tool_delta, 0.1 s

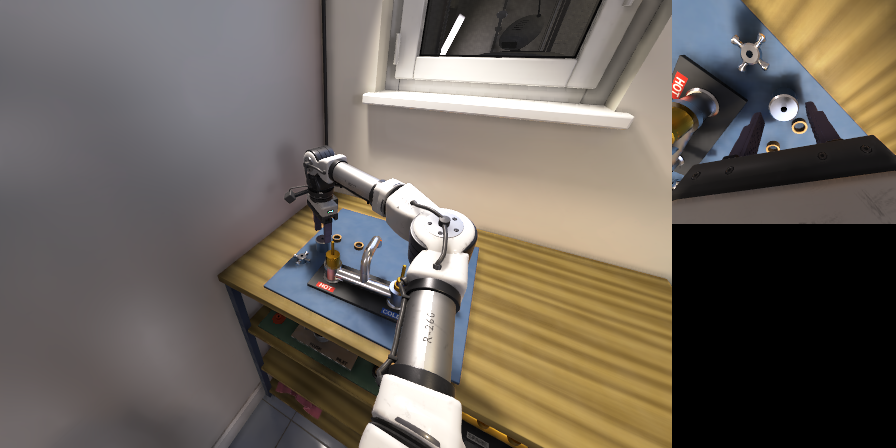R -40 457 603, 0 100 0, -44 0 90, 59. Base. Camera 527, 0 58 82, 100 0 0

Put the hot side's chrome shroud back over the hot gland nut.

R500500506500500500500 B500500500
